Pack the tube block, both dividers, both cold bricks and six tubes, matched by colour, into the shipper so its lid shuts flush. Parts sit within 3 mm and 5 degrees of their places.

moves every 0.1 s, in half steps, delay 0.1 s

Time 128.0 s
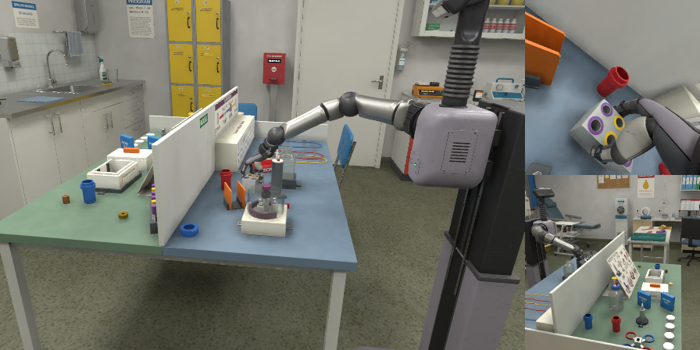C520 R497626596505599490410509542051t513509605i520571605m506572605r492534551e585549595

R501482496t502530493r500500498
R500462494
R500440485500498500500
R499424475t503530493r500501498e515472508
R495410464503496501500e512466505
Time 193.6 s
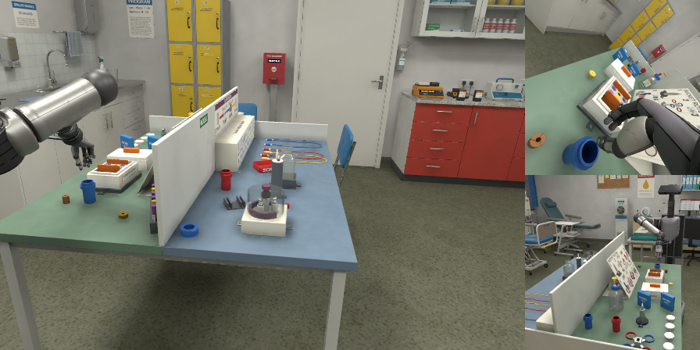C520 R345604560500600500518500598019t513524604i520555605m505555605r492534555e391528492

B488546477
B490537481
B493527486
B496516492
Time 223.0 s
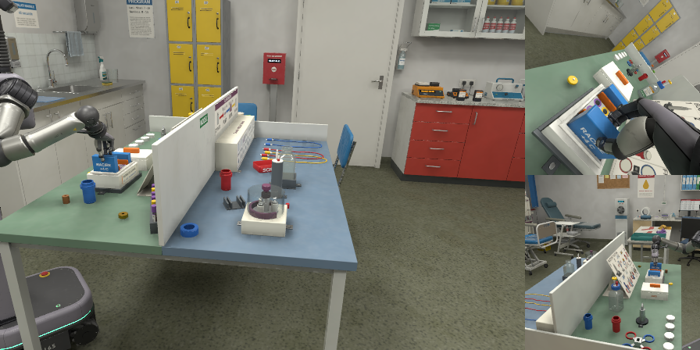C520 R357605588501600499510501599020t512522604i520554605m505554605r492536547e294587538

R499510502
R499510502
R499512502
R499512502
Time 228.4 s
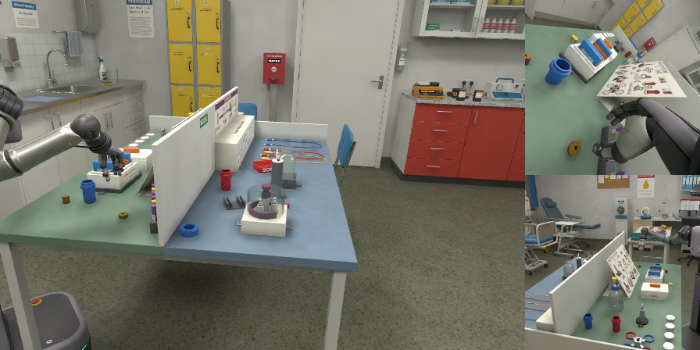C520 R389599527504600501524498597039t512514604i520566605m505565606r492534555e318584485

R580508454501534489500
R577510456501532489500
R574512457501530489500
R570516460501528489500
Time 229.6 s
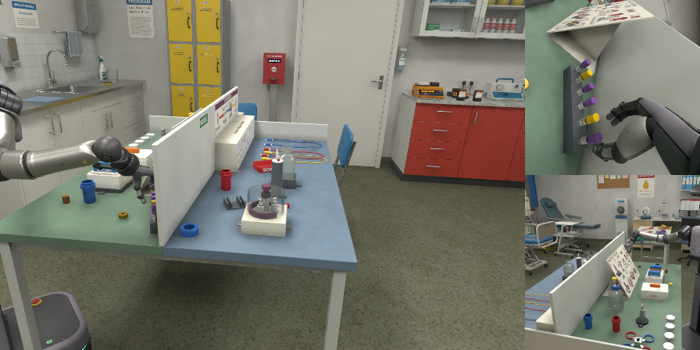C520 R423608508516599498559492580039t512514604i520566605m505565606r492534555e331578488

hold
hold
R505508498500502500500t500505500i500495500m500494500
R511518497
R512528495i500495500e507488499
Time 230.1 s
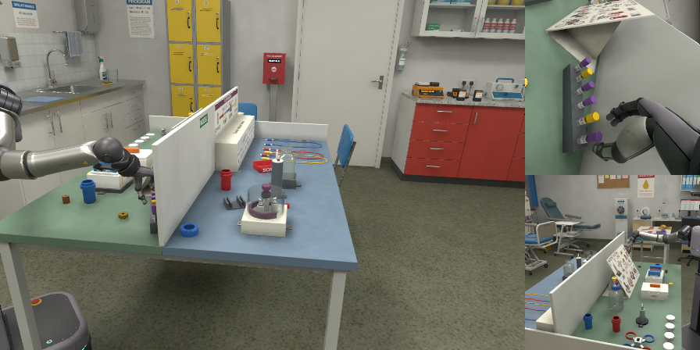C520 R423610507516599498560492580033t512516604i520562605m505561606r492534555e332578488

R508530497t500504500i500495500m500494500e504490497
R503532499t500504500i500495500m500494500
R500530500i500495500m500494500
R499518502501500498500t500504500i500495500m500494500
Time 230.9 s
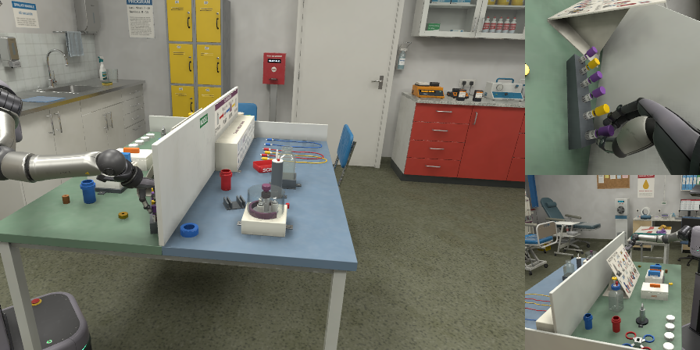C520 R425616507517599499560491580013t512524605i520551605m505548606r492534555e332578488

Rt500499500i500495500m500498500
Rt500501500i500497500m500499500
R499500502t501508498i499497499m500497498r500500499
Rt502516496i499496498m500494497r500500497
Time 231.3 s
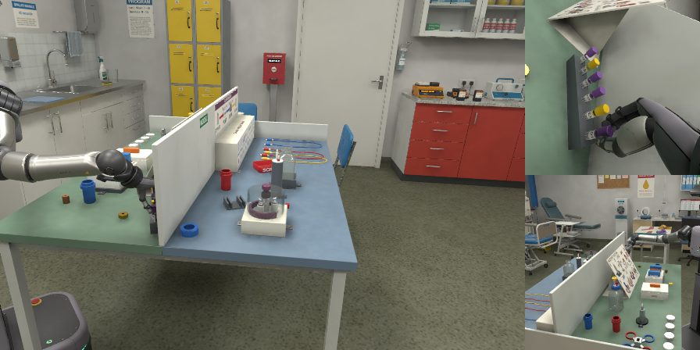C520 R425616507517599499560491580011t512524605i520548606m505546606r492534555e332578488

hold
Rt501514496i499494497
Ri499492497m499494497r500500498
Rm499493497r500500498
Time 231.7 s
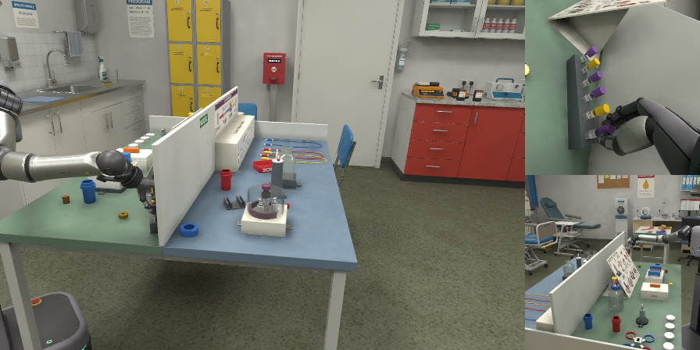C520 R425616507517599499560491580008t512527605i520549605m506546605r492534552e332578488

R499496502r500500498
R499478502t502513496r500500498
R499458502t502514495i497492497r500500498
R498434504r500500498
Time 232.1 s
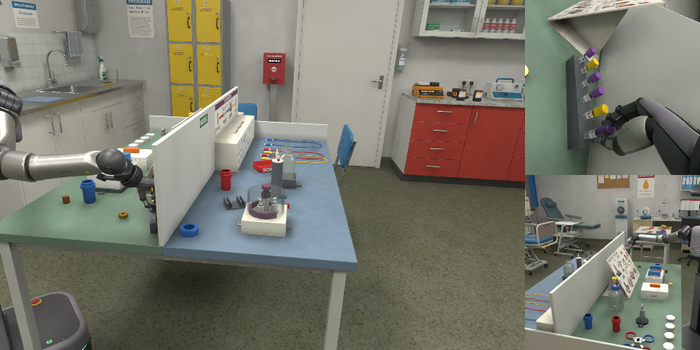C520 R425615507517599499560491580007t513527604i521549605m505544605r492534550e332577488

R497418505i497491497r500501498
R496412507
R494416511t501514495e512480499
R493420517i498489496r500501499e512484502
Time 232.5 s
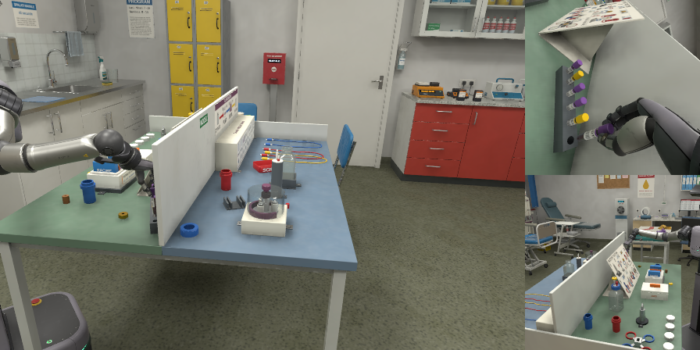C520 R424599507517599499560491580007t513528604i520550606m505544605r492535548e333573487

R492424525t501515495
R489428530
R486434536r500501499
R483440541501500503500m500494497
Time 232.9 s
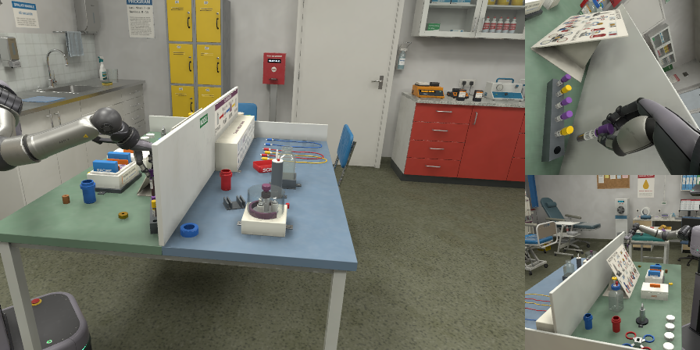C520 R423588511517599499560491580007t513528604i520550606m505544605r492535547e334571487

R482444547t501516495i498488496
R479448554
R477452562
R474458568
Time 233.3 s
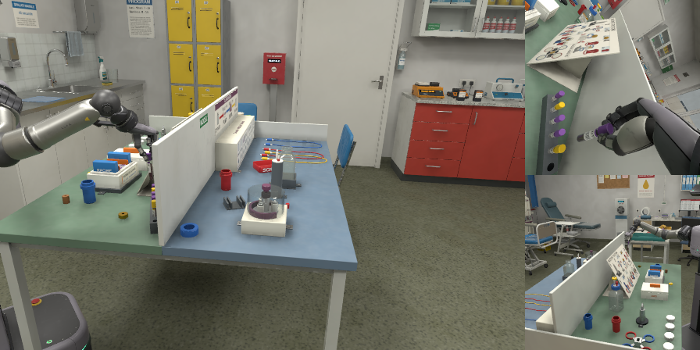C520 R420579519516599499560491580007t513527604i520549606m505544605r492536546e335568487

R471464573
R470470579
R467474585
R466478591502498501500
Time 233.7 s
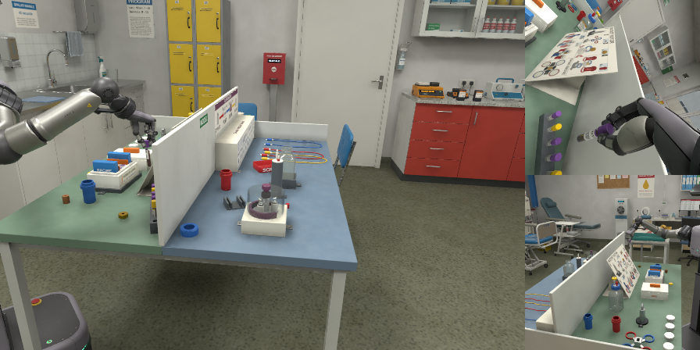C520 R415572534516599499560491580007t513527604i520549606m506544605r492536546e337566487

R464482596
R463486602
R460492608
R456496615
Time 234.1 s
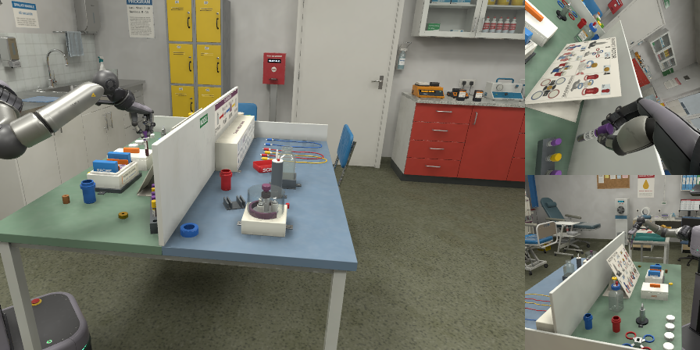C520 R409570549515599499559491580007t513527604i520549606m506544605r492536546e339563488

R453500622
R453502626
R452504628502498501500
R452508628
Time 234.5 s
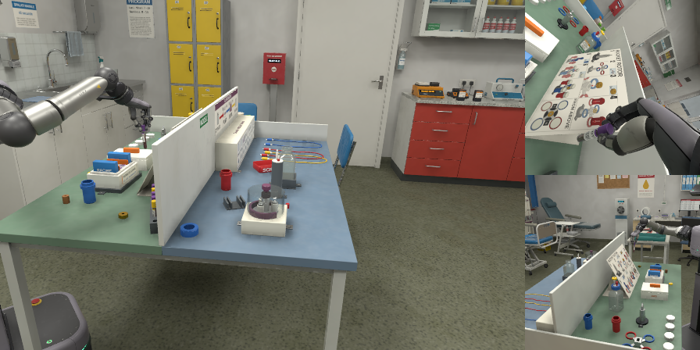C520 R400570572515599499559491580007t513527604i520549606m506544605r492536546e346553492

R450510627
R449514629
R452516628502500501500
R452520628
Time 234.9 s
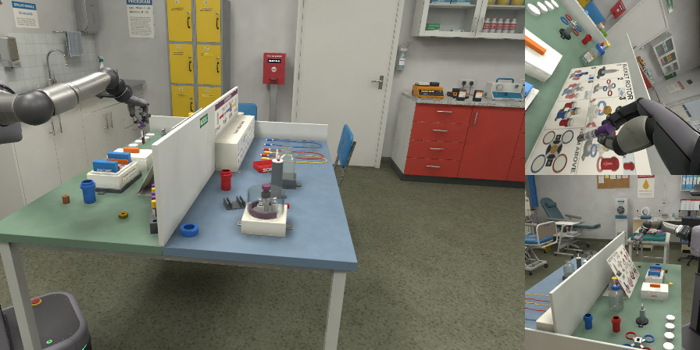C520 R393572592515599500559491580007t513527604i520549606m506544605r492536546e352543500

R453522626i497488495m499495498
R451526625
R452530624502498501500
R453532617
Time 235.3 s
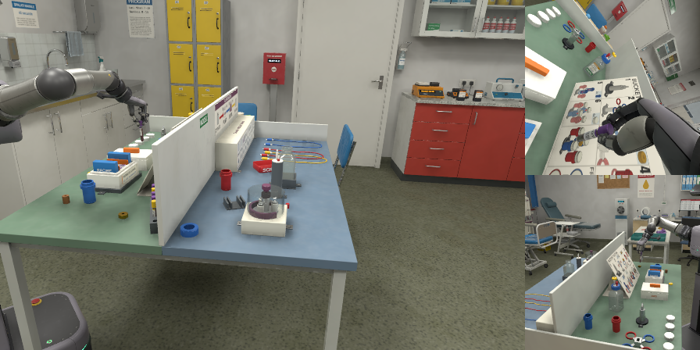C520 R384577616514599500559492580007t513527604i520549606m505544605r492536546e361527522

R457532609
R465530590
R470524570
R481516542
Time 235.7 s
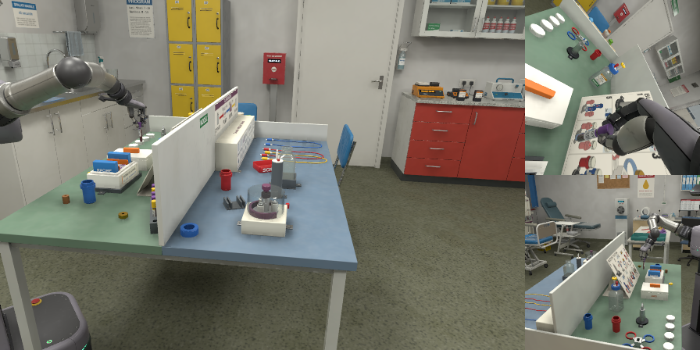C520 R378583633514599500559492581007t513527604i520549606m505544605r492536546e363523540

hold
hold
hold
hold
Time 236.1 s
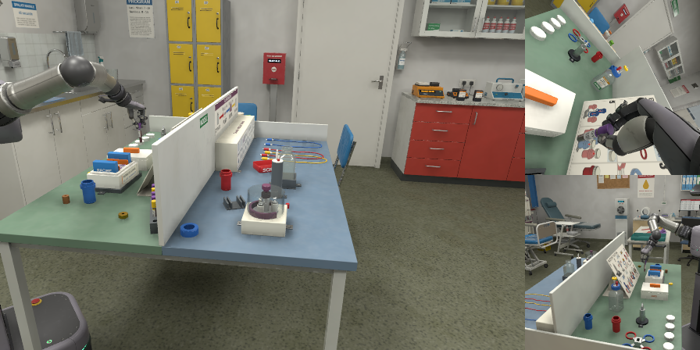C520 R377584635514599501558491581007t513527604i520549606m505544605r492536546e364523543

hold
B498502495
B491507482
B482514464
B474521449
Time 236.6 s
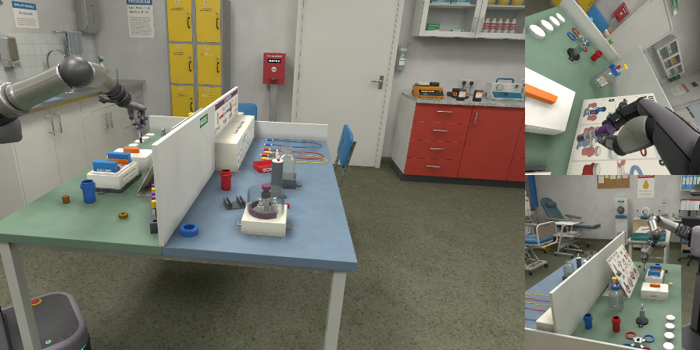C520 R377584631514599500561492579007t513527604i520549606m505544605r492536546e358523538

B470524441
B469525440
B473522446
B480516459
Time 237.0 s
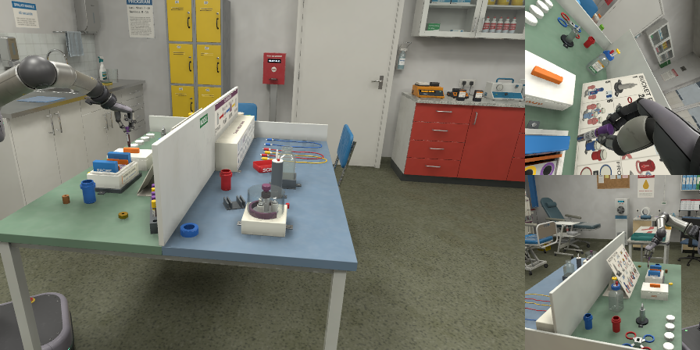C520 R369583611514599498574491567007t513527604i520549606m505544605r492536546e335523522

B489509477
hold
hold
hold
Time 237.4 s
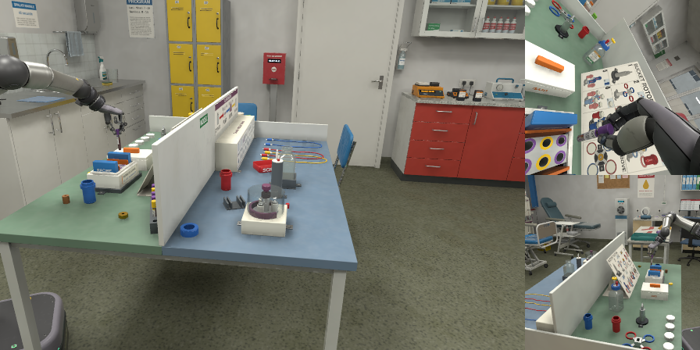C520 R366584604514599497578491562007t513527604i520549606m505544605r492536546e330523519

hold
hold
R493514503500500500500
R495534503502500502500t500516494m500496498
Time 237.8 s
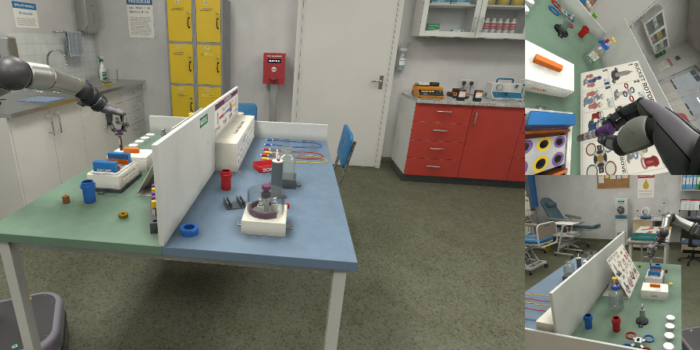C520 R367584604514599497578491562007t513527604i520549606m505544605r492536546e330523519

R497552503503498505500
R497558503
R496554501503498503500
R496544501
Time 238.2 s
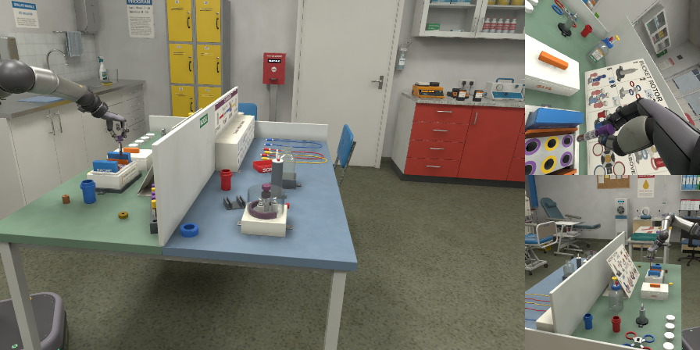C520 R367593605512599499577492563007t511527604i520549606m505544605r492536546e332527520

R498526502
R498512502502500500500
hold
hold
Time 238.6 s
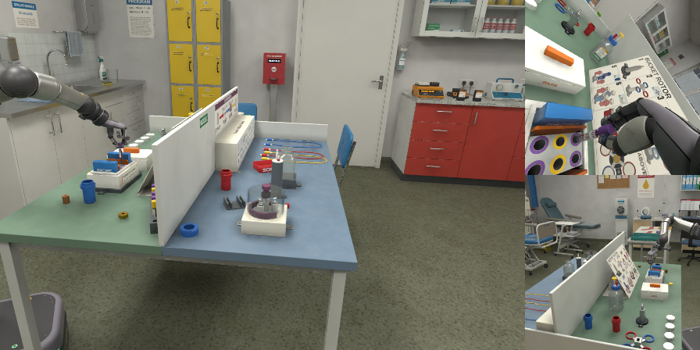C520 R366597605511599500577492563007t511527604i520549606m505544605r492536546e332529520

hold
hold
Rt502516495i498488495
R500502502
R502506502
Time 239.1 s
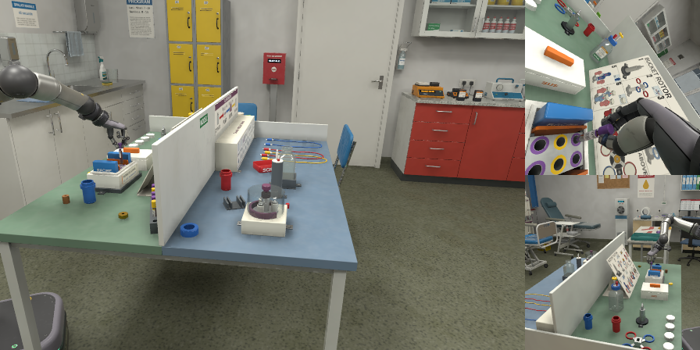C520 R366597605511599500577491563007t511527604i520549606m505544605r492536546e332529520

R502512502
R500514502
R498514502
R498512502
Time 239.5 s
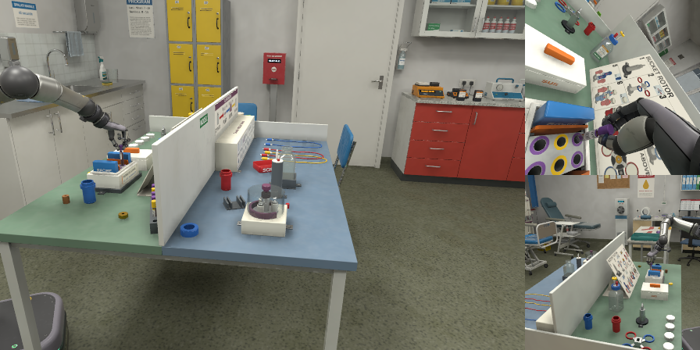C520 R367600605511599500577491563007t511527604i520548606m505544605r492536546e333530521

R498512502
R498512502t503517494
R498512502
R498512502
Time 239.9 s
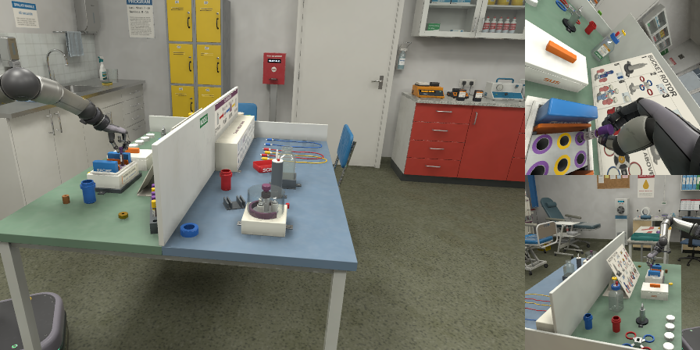C520 R367602605511599500577491563007t511527604i520549606m505544605r492536546e334531521

R498514502
R498514502
R498512502
R498512502
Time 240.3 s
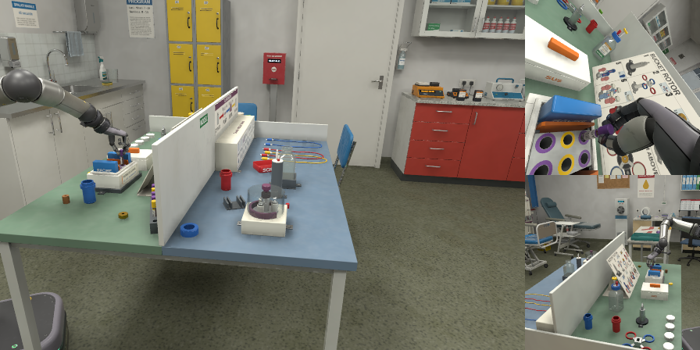C520 R367604605511599500577491563007t512527604i520549606m505544605r492536546e334532522

R498512502
R498514502
R498512502
R498512502
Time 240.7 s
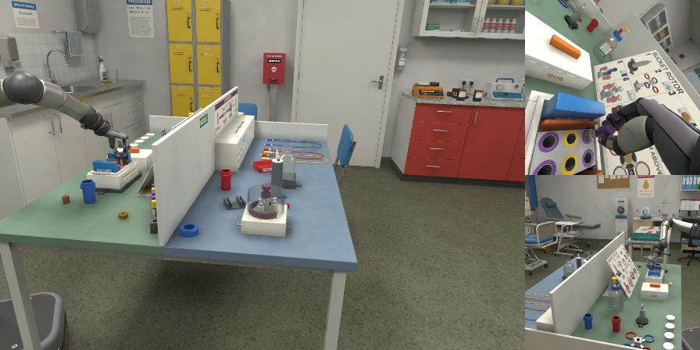C520 R367607605511599500577491563007t512527604i520549606m505544605r492536546e334533522

R498512502
R498514502t504516495i498487495
R498514502
R498512502
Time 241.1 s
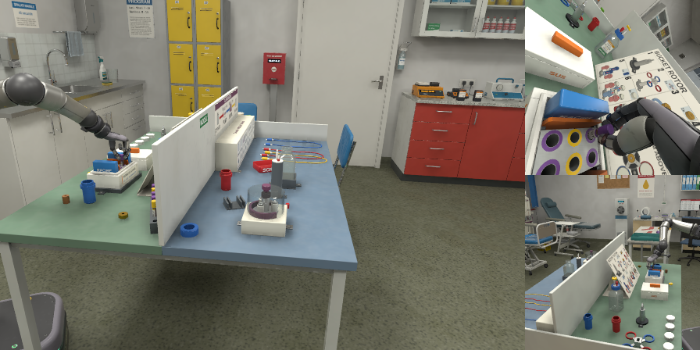C520 R367609605511599500577491563007t512527604i521548606m505544605r492536546e335534523

R498508502
R498508500t503511496i496490496m500498499
R498508500
hold
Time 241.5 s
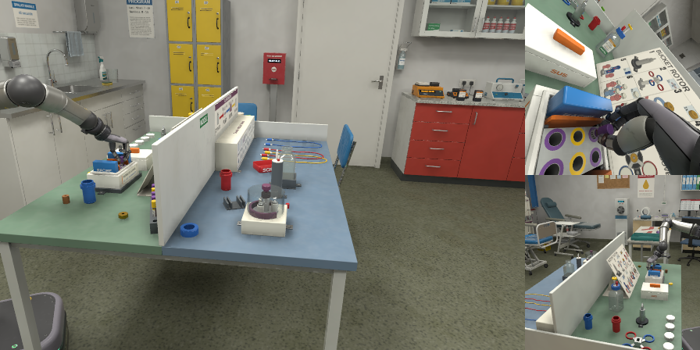C520 R367611605511599500577491563007t512527604i521548606m505544605r492536546e335535523

Ri498490496m500499499
Rt503513496
R500502502500500502500
Rt502514496i498489495m500498499
